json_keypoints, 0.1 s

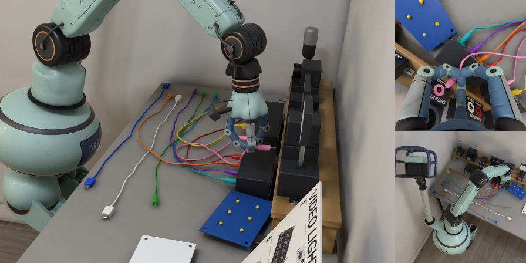R 523 -213 107, 13 0 -99, -24 97 -3, 0, tips 0 -7 133, 7 4 133, -4 5 133. Base. Camera 602 -1222 652, -18 88 -45, 98 22 3
{"arm": {"points": [507.1, -213.0, 225.9, 525.3, -222.8, 107.3, 520.6, -203.4, 106.6], "thumb": [0.0, -7.2, 132.9], "index": [6.9, 4.0, 132.6], "middle": [-3.6, 4.6, 132.8]}, "base": [0.0, 0.0, 0.000]}

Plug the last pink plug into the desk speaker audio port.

{"arm": {"points": [507.0, -212.7, 225.9, 529.4, -239.0, 107.9, 516.6, -186.7, 106.1], "thumb": [0.0, 18.8, 106.0], "index": [-24.1, -14.0, 90.6], "middle": [25.4, -14.4, 89.8]}, "base": [0.1, 0.0, 0.000]}
